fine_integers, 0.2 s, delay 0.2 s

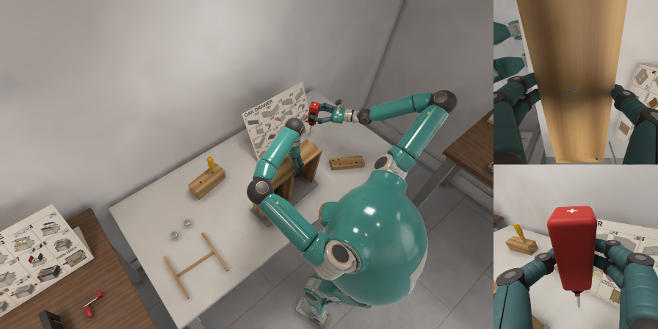R 468 -378 333, 94 26 -24, 27 -96 0, 35, tips 0 -27 145, 12 25 146, -12 25 145. L 417 -89 279, -1 0 -100, 96 -29 -1, 88, tips 0 53 145, 12 -53 146, -12 -51 146. Base. Camera 42 684 1403, 37 -47 -80, -79 -61 -2
46843,-37826,33298,-23296,-3130,-18229,3473,0,-2672,14486,1151,2520,14600,-1152,2502,14534,41696,-8855,27944,-25163,-18769,92,8805,0,5317,14523,1151,-5303,14631,-1152,-5094,14642,0,0,0

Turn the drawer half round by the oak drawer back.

46803,-37802,33377,-23292,-3133,-18237,2031,0,1533,12281,1151,-955,13007,-1151,-1191,12564,41696,-8855,27944,-25245,-18659,91,9140,0,5573,14518,1152,-5543,14627,-1152,-5337,14645,-4,0,1
